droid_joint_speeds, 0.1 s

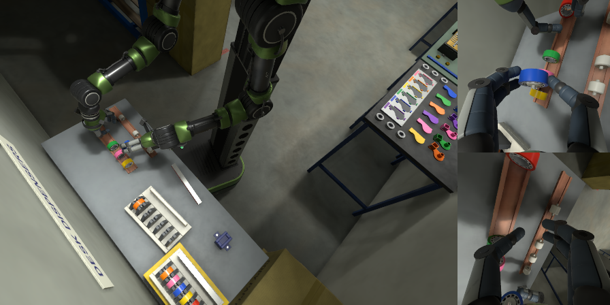R joints -25 22 63 9 -70 156, 523 -13 933, -29 -27 -92, -61 -69 39, 27, tips 0 -23 145, 12 21 146, -12 22 147. L joints 0 -18 102 34 -72 2, 472 124 963, 79 -28 -54, -60 -49 -63, 40, tips 0 29 145, 12 -28 146, -12 -28 146. Torso joints 828. Base. Camera 437 651 1916, -32 -34 -89, -90 40 17

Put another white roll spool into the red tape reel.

[0.26, -0.66, 0.73, 0.24, 0.47, -0.08, 0.79, 0.000, 0.000, 0.000, 0.000, 0.000, 0.000, 0.000, 0.000, 0.000, 0.98, 0.31, -0.20, 0.04, -0.95, -0.83, 0.80, 0.000, 0.000, 0.000, 0.000, 0.000, 0.000, 0.000, 0.000, 0.000, 0.000, 0.000, 0.000, 0.00]
